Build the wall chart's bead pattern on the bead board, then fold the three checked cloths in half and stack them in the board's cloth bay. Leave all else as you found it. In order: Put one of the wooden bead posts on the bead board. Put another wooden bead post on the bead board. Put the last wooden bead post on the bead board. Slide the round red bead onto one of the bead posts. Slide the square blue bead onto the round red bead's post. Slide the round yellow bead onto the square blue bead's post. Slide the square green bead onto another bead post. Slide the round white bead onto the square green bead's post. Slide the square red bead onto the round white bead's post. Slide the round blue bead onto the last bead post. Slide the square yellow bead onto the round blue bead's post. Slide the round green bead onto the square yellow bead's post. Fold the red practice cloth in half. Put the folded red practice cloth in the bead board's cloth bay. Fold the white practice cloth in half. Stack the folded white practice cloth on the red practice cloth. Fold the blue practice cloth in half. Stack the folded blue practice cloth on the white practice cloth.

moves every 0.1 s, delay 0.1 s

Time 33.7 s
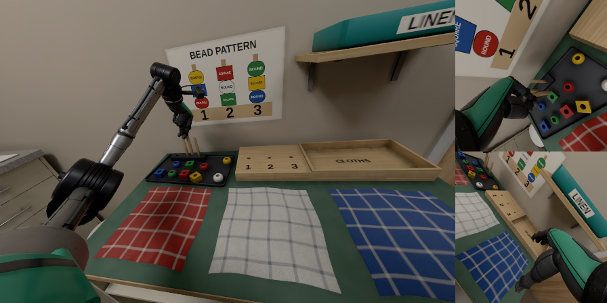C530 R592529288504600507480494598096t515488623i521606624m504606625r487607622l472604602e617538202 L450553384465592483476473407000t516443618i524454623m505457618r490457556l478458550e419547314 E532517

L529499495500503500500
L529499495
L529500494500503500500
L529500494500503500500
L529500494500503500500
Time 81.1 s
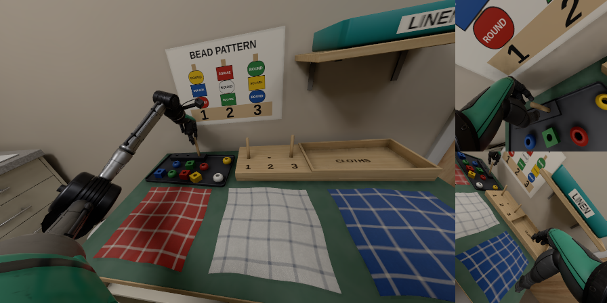C530 R592529288504600507480494598096t515488623i521606624m504606625r487607622l472604602e617538202 L453567402500600500492500400014t515473625i515433626m506456574r490460566l479461560e414554310 E532517

hold
Lt500494500i501507500
hold
Lt500494500i501508500
Lt500495500i500507500
Lt500495500i500507500
Lt500495500i501508499
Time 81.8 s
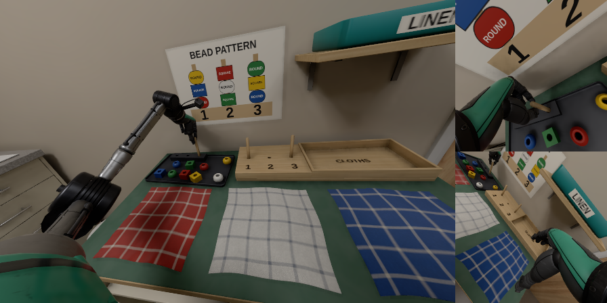C530 R592529288504600507480494598096t515488623i521606624m504606625r487607622l472604602e617538202 L453567402500600500492500400004t515467625i516441626m506456574r490460566l479461560e414554310 E532517

Lt500495500i501506499
Lt500495500
Lt500494500
Lt500495498i501506498m500500499r500500499l500500499
Lt501491497i502510497m500500497r500500497l500500497
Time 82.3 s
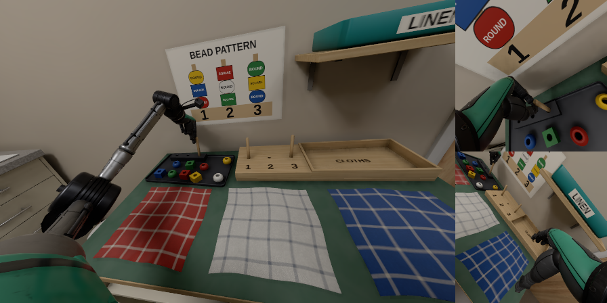C530 R592529288504600507480494598096t515488623i521606624m504606625r487607622l472604602e617538202 L453567402500600500492500400000t515460625i517448626m506456574r490460566l479461560e414554310 E532517

Li501509497l501500497
Lt501490497i501510497m500500497r500500497
Lm500500497r500500497l501499497
Lt501491497i502508497m500500497r500500497
Li502509497m500500497r500500497l500500498
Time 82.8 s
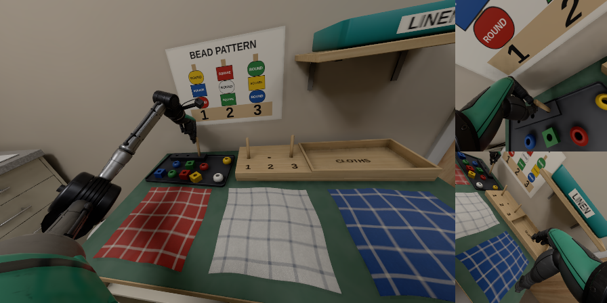C530 R592529288504600507480494598096t515488623i521606624m504606625r487607622l472604602e617538202 L453567402500600500492500400000t515460625i517450625m506456571r490460563l479461557e414554310 E532517

Lm500500497r500500497l500500498
Lt501491497m500500497l500500498
Lt500493497i500508497m500500497r500499498l500499498
Lt500496499i499503499m500499498l500499499
Lt500497499i500501500m500500502r500499502l500500502
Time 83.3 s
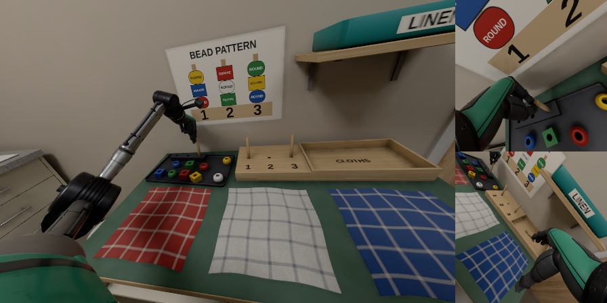C530 R592529288504600507480494598096t515488623i521606624m504606625r487607622l472604602e617538202 L453567402500600500492500400000t515461625i517450625m506456565r490459558l479460552e414554310 E532517

Lt500497499i500499500m500500505r500500504l500501504
Lt501495498i501502499m500501505
hold
Lt500497499i500499500m500500502r500500502l501500502
Lt500496499i500499500m500500502
Lr500500502
Ll500500501
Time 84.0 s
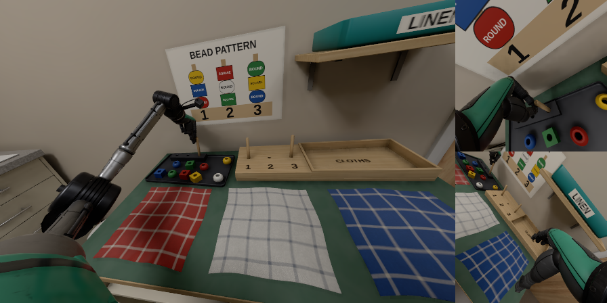C530 R592529288504600507480494598096t515488623i521606624m504606625r487607622l472604602e617538202 L453567402500600500492500400000t514462625i518451625m506457571r490459563l479460557e414554310 E532517

Lm500500501
hold
Lt501496499
Lt500497499
Lt500499499i499496501r500500501
Lt500507500i498488502m500500501l500500501
Lt500513499i498480501m500500502r500500502
Lt500514499i498480500
Lt500509500i499487499
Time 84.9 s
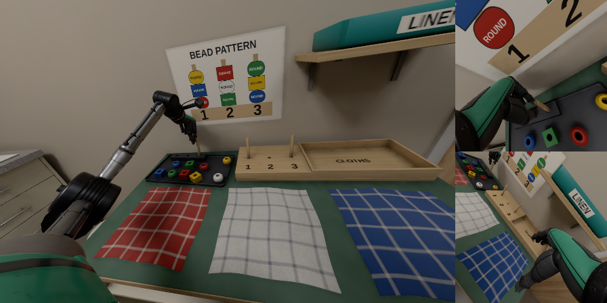C530 R592529288504600507480494598096t515488623i521606624m504606625r487607622l472604602e617538202 L453567402500600500492500400008t515470624i516439627m506457574r490459566l479461559e414554310 E532517

Li499494499
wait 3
Lt501499500
hold
L501500500t500499500
hold
hold
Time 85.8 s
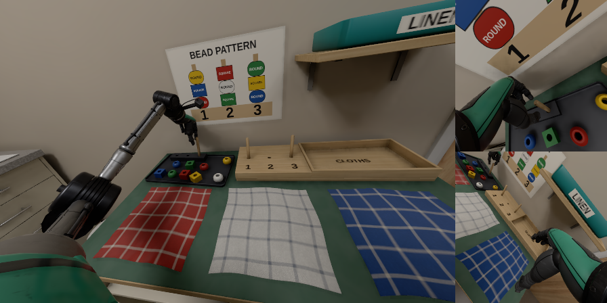C530 R592529288504600507480494598096t515488623i521606624m504606625r487607622l472604602e617538202 L453567402500600500492500400018t515476624i515430626m506457574r490459566l479460559e414554310 E532517

hold
L501499499
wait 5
L501500500t500496500i500503500
L502500499500500502500t500496499i500503499m500500499r500500499
L503500499501500503500t501492498i501507498m500500497r500500497l500500498
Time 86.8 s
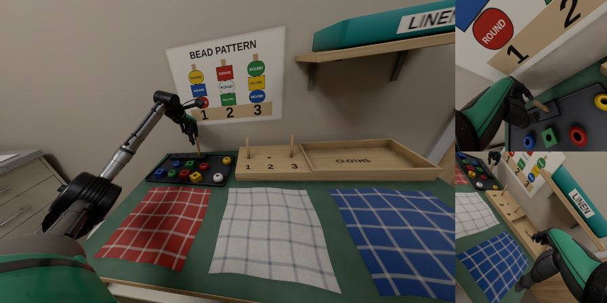C530 R592529288504600507480494598096t515488623i521606624m504606625r487607622l472604602e617538202 L454567402500600500492500400017t515475624i515430626m506457574r490459566l479460559e414554310 E532517

L505500499501500504500t501500500i499500500m500499500r500501500l500500501
L505500498501500504500t500497500i500502500m500499500r499500500l501500500
L505500498501500504500t500495499i500505499m500500497r499500498l500500498
L503500499501500504500t500501501i500500501m500500501r500500501l500500501
L503500499500500503500t500501500i500499500r500500501l500500501
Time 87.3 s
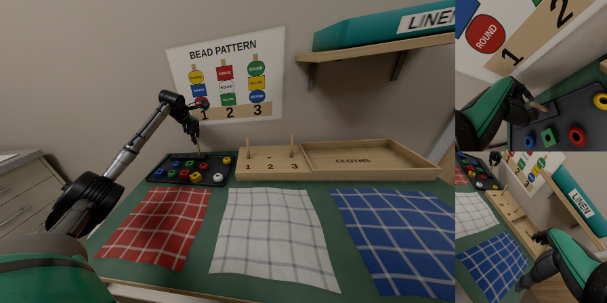C530 R592529288504600507480494598096t515488623i521606624m504606625r487607622l472604602e617538202 L455567401494600501492501400008t515469624i515435625m506456572r490460565l479460558e416554311 E532517

Lt500497500i500502500m500500501r500499500l501500500
Lt500502500i500499500m500500501r500500501l500500501
hold
hold
L500500500
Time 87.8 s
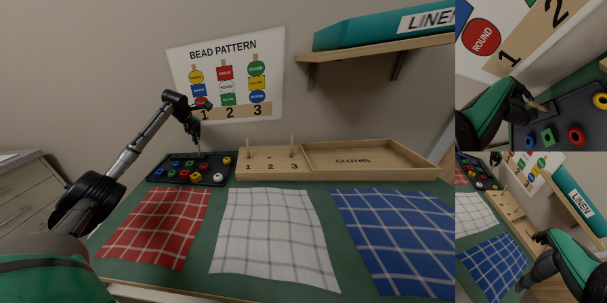C530 R592529288504600507480494598096t515488623i521606624m504606625r487607622l472604602e617538202 L456567401491600501492500400008t515468624i516435625m506456573r490460565l479461559e417554311 E532517

L501500501
L502500501
L502499501
hold
hold
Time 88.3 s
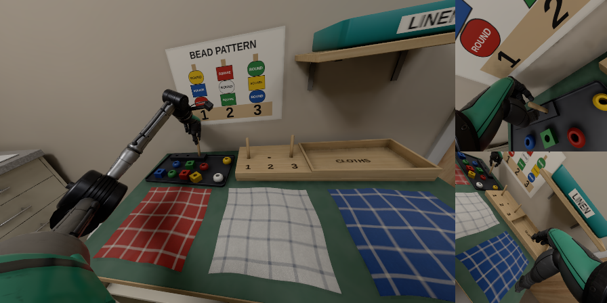C530 R592529288504600507480494598096t515488623i521606624m504606625r487607622l472604602e617538202 L457568402491600501492500400011t515471624i515434625m506456574r490460566l478461560e417554312 E532517

L500500500
hold
Lt500498500i500501500
Lt500496500i500503500
hold
Lt500497500i500503500
Lt500497500i500503500
Li500503500
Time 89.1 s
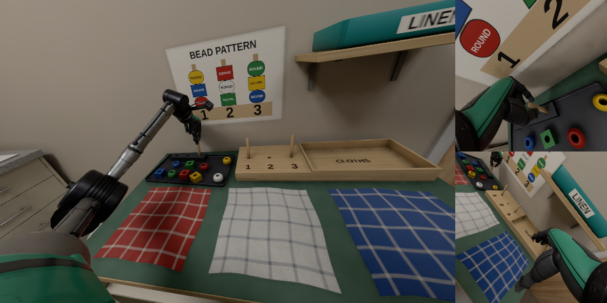C530 R592529288504600507480494598096t515488623i521606624m504606625r487607622l472604602e617538202 L457568402491600501492500400006t515467624i516436625m506456574r490460566l478461560e417554312 E532517

Lt500497500i500504500
Lt499497500i500504500
Li500504500
Lt500501500i500501500
Lt501496498i501505498m500500499r500500499l501500499
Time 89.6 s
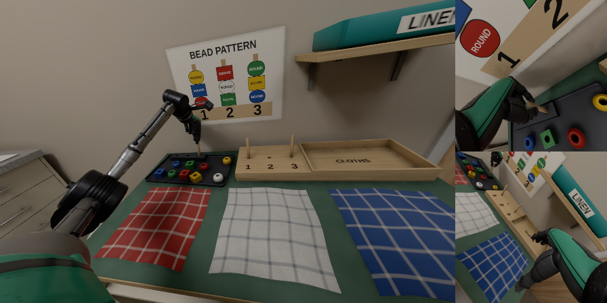C530 R592529288504600507480494598096t515488623i521606624m504606625r487607622l472604602e617538202 L457568402491600501492500400001t515465624i516440626m506456574r490460566l478461560e417554312 E532517

Lt501493498i501507498m500500497r500500497l501500497
Lt501492498i501507498
Lm500500497r500500497
Li501507498m500500497r500500497l501500498
Lt501493498m500500497l501500498
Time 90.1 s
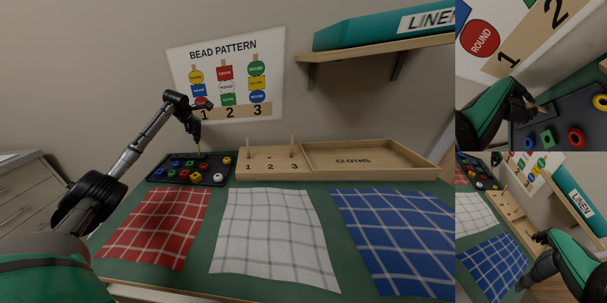C530 R592529288504600507480494598096t515488623i521606624m504606625r487607622l472604602e617538202 L457568402491600501492500400000t515464624i516442626m506456571r490460563l479461557e417554312 E532517

Lt501492498m500500497r500500497l500500498
Li501508498m500500497r500500497l500500498
Li501508497m500500497l500500498
Lm500500497r500499497l500499498
hold
Lm500500497l500499498
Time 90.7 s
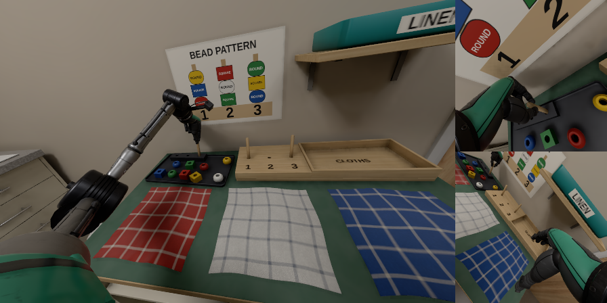C530 R592529288504600507480494598096t515488623i521606624m504606625r487607622l472604602e617538202 L457568402491600501492500400000t515464624i516442625m506456566r490460559l479460553e417554312 E532517

hold
Lt500497499m500499498r499499499l500499499
Lt499502501i499497502m500501511r500500509l500502508
Lt499500501i499499502r500501509
Lt499499501i500500501
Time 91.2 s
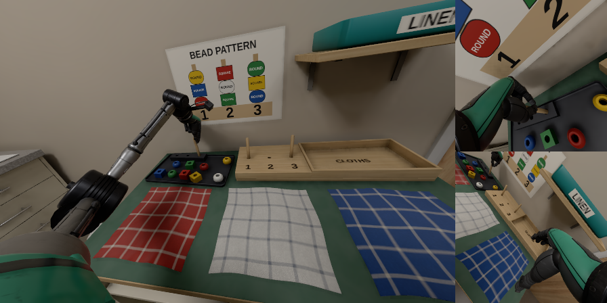C530 R592529288504600507480494598096t515488623i521606624m504606625r487607622l472604602e617538202 L457568402491600501492500400000t516459623i517446624m507456565r490459558l478460553e417554312 E532517

Lt500506501i500495500m500500502
L500498499t500512501i499489500m500499501
L500496499t500515500i499486500
L500493499500500499500i499490500
L500491498500500498500
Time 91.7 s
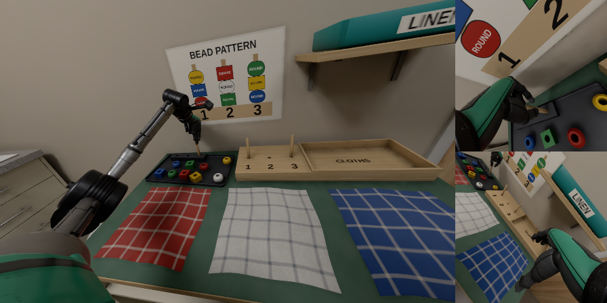C530 R592529288504600507480494598096t515488623i521606624m504606625r487607622l472604602e617538202 L457567402491600501492500400008t515470625i516436625m507456574r490460566l478461560e417554312 E532517

L499488498500500497500
L498487498499500496500
L498486498499500496500
L498487497499500496500
L498487496500500496500
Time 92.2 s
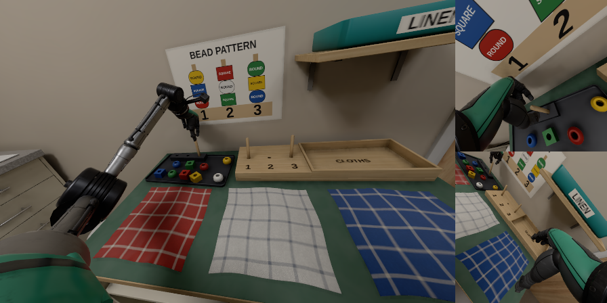C530 R592529288504600507480494598096t515488623i521606624m504606625r487607622l472604602e617538202 L457562401496600500492500400016t515475624i515431625m507456575r490460566l478461560e417553312 E532517

L497490494
L497492491500500499500
L496494489
L497496489
L497497491
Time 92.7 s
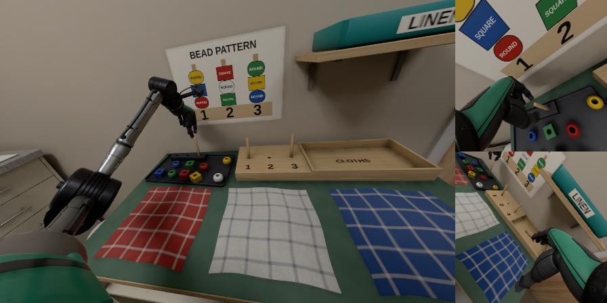C530 R592529288504600507480494598096t515488623i521606624m504606625r487607622l472604602e617538202 L455557397500600500492500400016t515475624i515431625m507456575r490460566l478461560e415552311 E532517

L498498494
L499498496
hold
hold
hold
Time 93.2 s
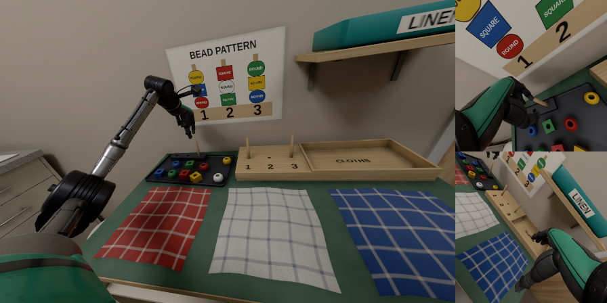C530 R592529288504600507480494598096t515488623i521606624m504606625r487607622l472604602e617538202 L455556394500600500492500400016t515475624i515431625m507456575r490460566l478461560e412552310 E532517

Lt500502501i500497501m500500501
Lt500510502i500488502m499499513
Lt500523501i503476501m498486534
Lt500531499i506470499m496455547
Lt500527497i506477497m498443536
Li506486497m502454516
Lm503475501
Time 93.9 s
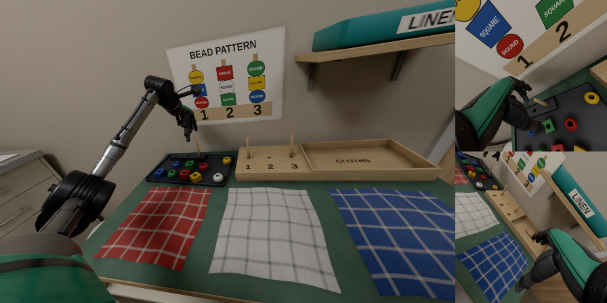C530 R592529288504600507480494598096t515488623i521606624m504606625r487607622l472604602e617538202 L455556394500600500492500400082t515505625i520399626m503419624r490460566l478461560e412552310 E532517

hold
Lm501496500
hold
L499500500t500491501i500505500m500507500
L498501500t500485501i500510500m500512500
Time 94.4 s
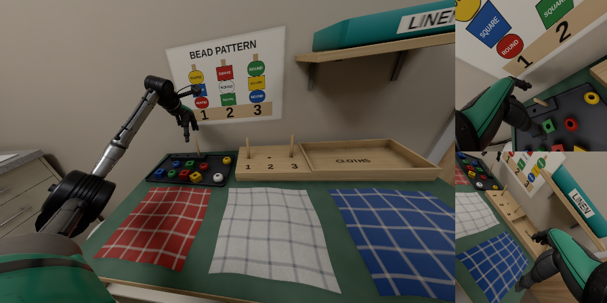C530 R592529288504600507480494598096t515488623i521606624m504606625r487607622l472604602e617538202 L455556394500600500492500400096t515511623i524397625m506394625r490460566l478461560e412552310 E532517

L498501501t500486501i500510500m500512500
L498501502t500488500m500512500
L499501502t500488500i500506499m500512500
Lt500487500i500510500m500512500
Lt500488500i500511500m500512500
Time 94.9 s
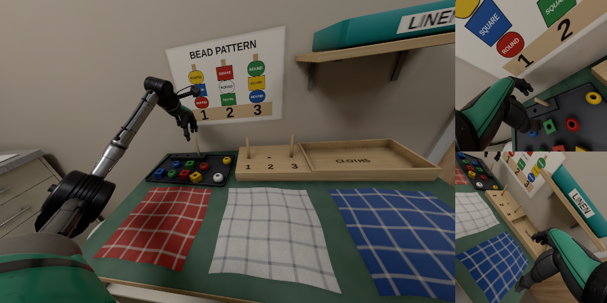C530 R592529288504600507480494598096t515488623i521606624m504606625r487607622l472604602e617538202 L454557395500600500492500400063t515490625i523411626m506414625r490460566l478461560e412552310 E532517

Lt500490500i500511500m500512500
Lt500492500i500511500m500511500
Lt500498500i500507500m500505500
Lt500498500i500506500m500504500
L500500501i500501500
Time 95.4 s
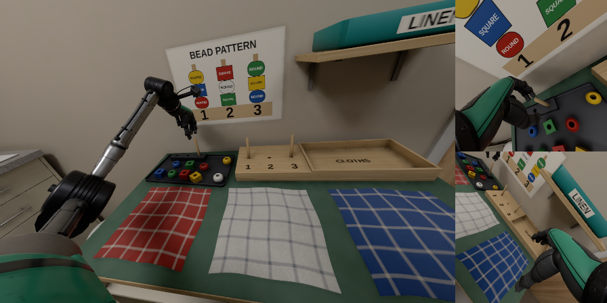C530 R592529288504600507480494598096t515488623i521606624m504606625r487607622l472604602e617538202 L454557395500600500492500400036t515478625i523427626m506428625r490460566l478461560e412552310 E532517

L500500502t501493499i500503499m500504499r500499498l501499498
L500500503t500499500i500501500m500501500r500499500l501500500
L500501504i500502500r500500501
L500501504t500502500m500499500l500500501
Lm500499500
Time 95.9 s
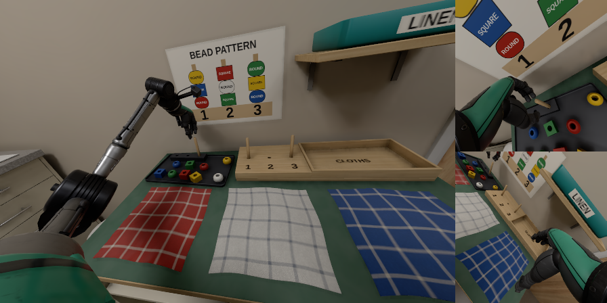C530 R592529288504600507480494598096t515488623i521606624m504606625r487607622l472604602e617538202 L454557397500600500492500400031t515476624i523430625m506431625r490460566l479461560e413552310 E532517

hold
L500499500
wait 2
L500501502t500496500i500503500m500503500
L500502504i500502500m500502500r500500499l500500499
L500504507t500499500l501500500
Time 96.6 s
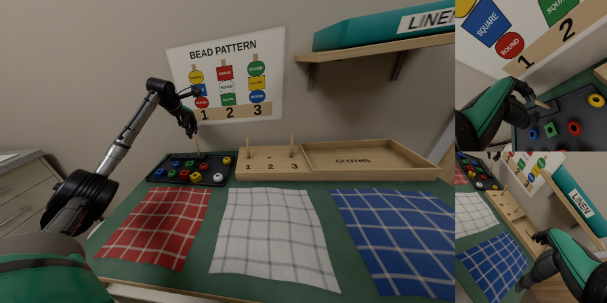C530 R592529287504600507480494598096t515488623i521606624m504606625r487607622l472604602e617538202 L454557398500600500492500400028t515475624i523432625m506432625r490460566l479461560e414552311 E532517

L500505508t500499500i500502500m500501500l501500500
L501508508t500495499i500504499m500503499r500500499l500500499
L501511506t500499500i500501500m500501500r500500501l499500500
L500514503t500495499i500502499m500503499r500500499l500500499
L499515501t500502501i500499501m500500501r500500501l500500501
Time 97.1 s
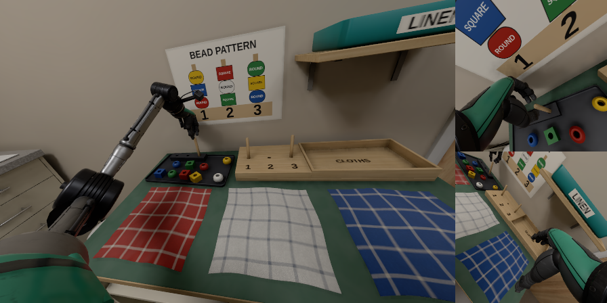C530 R592529288504600507480494598096t515488623i521606624m504606625r487607622l472604602e617538202 L454561401500600500492500400022t515471624i523435625m506434625r490460566l478461559e416553312 E532517

L499514500
L500512500
L500509500
L500506500
L500503499
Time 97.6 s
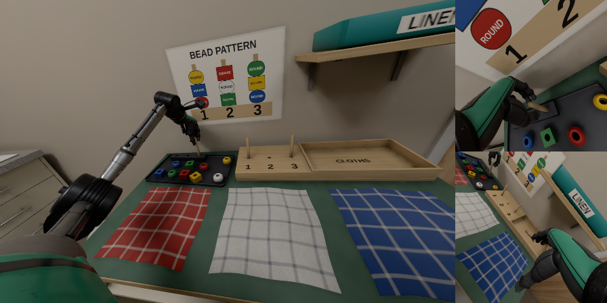C530 R592529288504600507480494598096t515488623i521606624m504606625r487607622l472604602e617538202 L454568401500600500492500400024t515472625i523434626m506434626r490460566l479461560e414555310 E532517

hold
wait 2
Lt500494500i500507500m500506500
hold
Lt500494500i500507500m500506500
L500499500t500494499i500505499m500505499
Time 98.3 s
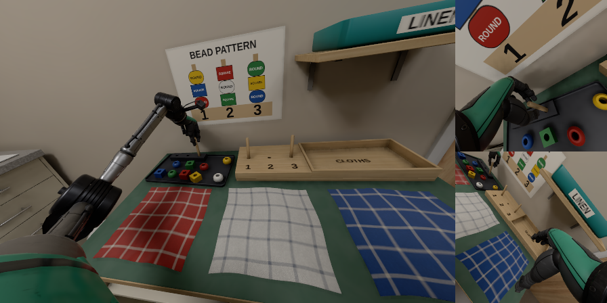C530 R592529288504600507480494598096t515488623i521606624m504606625r487607622l472604602e617538202 L454568401500600500492500400015t515469625i523439626m506438626r490460566l479461560e414556310 E532517

Li500504499m500503499r500500499l500500499
Lt500498500i500501500m500502500r499500500l501500500
Lt500498499i500502499m500501499
Lt500494498i499504499m500503499r500500498l500500499
Lt501490497i499506498m500505498r500500497l500500497
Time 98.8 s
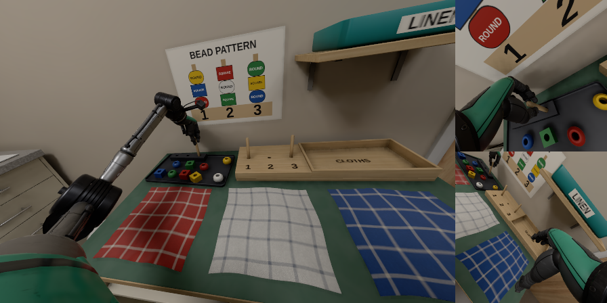C530 R592529288504600507480494598096t515488623i521606624m504606625r487607622l472604602e617538202 L454568401500600500492500400007t515464624i524443626m506442625r490460566l479461560e414555310 E532517

Lt501490497
Lt501490497m500505498r500500497l501499497
Lr500500497
Lt500492498l501499498
Lt500493498i499504499r500500497l500500498
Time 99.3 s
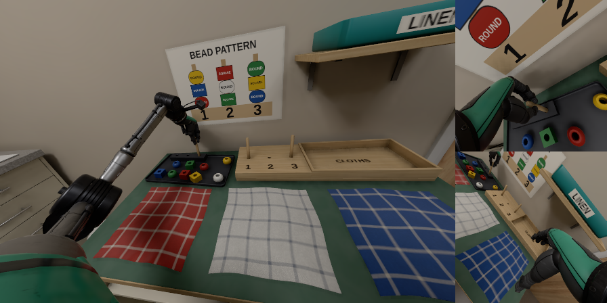C530 R592529288504600507480494598096t515488623i521606624m504606625r487607622l472604602e617538202 L454568401500600500492500400004t515463624i524445625m507443625r490460562l479460556e414555310 E532517

Li499503499m499504498l500500498
L500499500t500495498i500502499m499503499r500499497l500500498
L500498500t500496499l500499498
L500495500t500497499m500502499r500498499l500499500
L500493500t500495499m500503499
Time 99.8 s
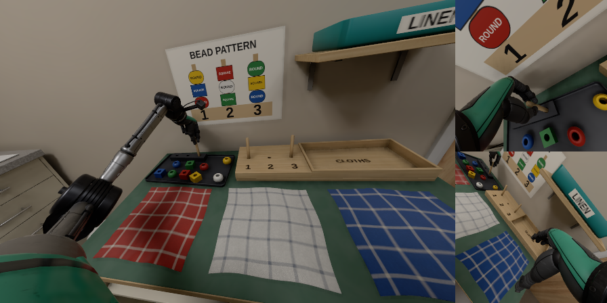C530 R592529288504600507480494598096t515488623i521606624m504606625r487607622l472604602e617538202 L454568401500600500492500400004t515463624i524445625m506443625r490459558l478459553e414555310 E532517

L500491499
L500489499t501494498m500504499
L500488500
L500487500t500496499i499502500m500503499
L500488500r500500501
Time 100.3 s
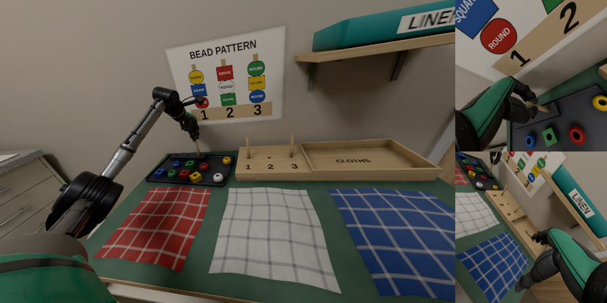C530 R592529288504600507480494598096t515488623i521606624m504606625r487607622l472604602e617538202 L454563401500600500492500400004t516463624i524445625m506443625r490458558l478459553e416554311 E532517

L499487500l501501501
L500488500t499497499i500501500
L500490500t499498499m500502499r500500502l500501502
L500493500r500501502
L500495500t500499500r500501503l500501502
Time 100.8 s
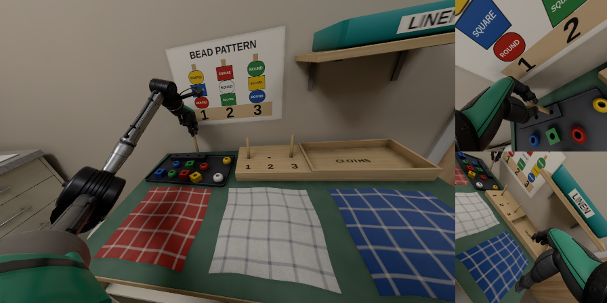C530 R592529288504600507480494598096t515488623i521606624m504606625r487607622l472604602e617538202 L454558401500600500492500400005t515464624i524445626m506443626r490458559l479460554e418552313 E532517

L500496499i500500499m500501499
Lr500500502l501500502
hold
Lr500500502
Lt500496499r500500501
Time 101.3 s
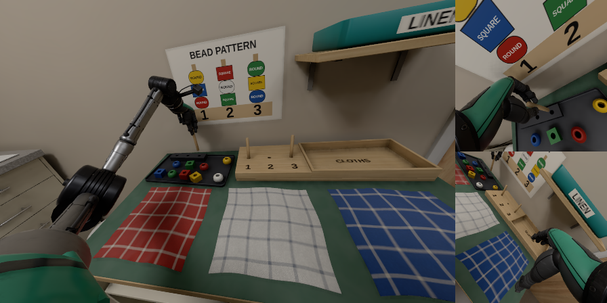C530 R592529288504600507480494598096t515488623i521606624m504606625r487607622l472604602e617538202 L454556401500600500492500400006t515464625i524445625m506443625r490459563l479460557e418551313 E532517

L500499498500501500500t500495498i499501500m500502499r500500499l500500499
L502499494500502500500
L503498489500503500500i499502500m500503499r500500498l500500498e491499496
L505498483500504500500t500495498i500504499m500504498r500499498
L507498478500506500500t500492498i499505499m500505498r500500497l500500498
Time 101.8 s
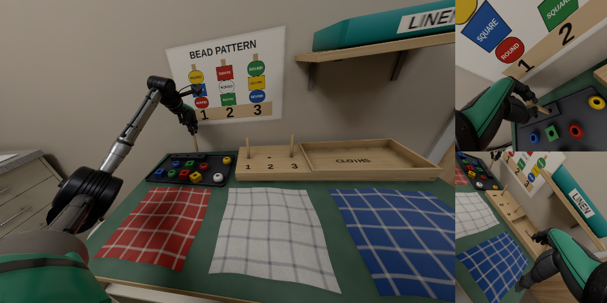C530 R592529288504600507480494598096t515488623i521606624m504606625r487607622l472604602e617538202 L455556398500600500489500401005t516463624i523444625m506443625r490459562l479460556e416551312 E532517

L509498472499508500500l500499498
L511497470499508500500i499503499r499500497l500499498
L513496470499509499500t500493498m500504499l500499498
L517497473499509499500t500495498i500502499m500503499r500499498
L521498476500509499500t500497499i500501499m500502499r500499500
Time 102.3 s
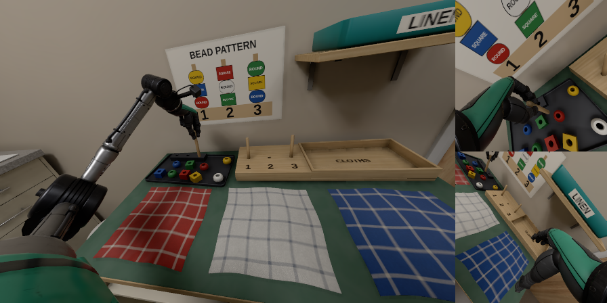C530 R592529287504600507480494598096t515488623i521606624m504606625r487607622l472604602e617538202 L461555384500600500475500403004t515463624i524445625m506443625r490459558l478459553e409552307 E532517

L525498480500509500500t500498499i500501500r500500502l501501501
L528498483499510500500r500500503l501501502
L531499486499510500500t500497499l501501503
L533500489500509500500t500496499
L534499490500509500500l500500501
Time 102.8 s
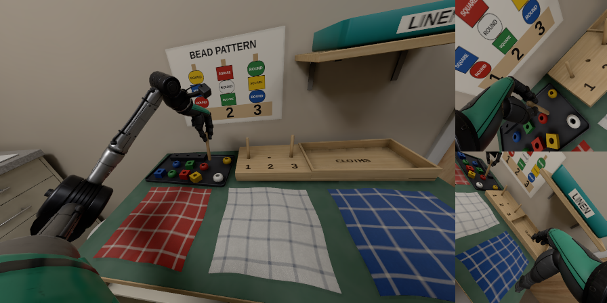C530 R592529288504600507480494598096t515488623i521606624m504606625r487607622l472604602e617538202 L475554375500600500460500408005t515464624i524445626m506443625r490458561l479460555e411554308 E532517

L534499490500509499500t500497499
L535499490500509499500
L535500490500509500500r500501501
L534499491500509500500
L534500491500509500500t500496499
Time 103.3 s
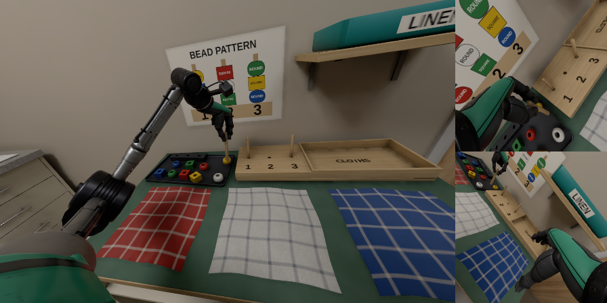C530 R592529287504600507480494598096t515488623i521606624m504606625r487607622l472604602e617538202 L492554371500600500446500416005t515464624i524445626m506443625r490459561l479460555e421556313 E532517

L534500490500510499500
L534500491500510499500r500499499e520498506
L534499493500509500500i499502499
L534499495500508500500
L535501498500507500500
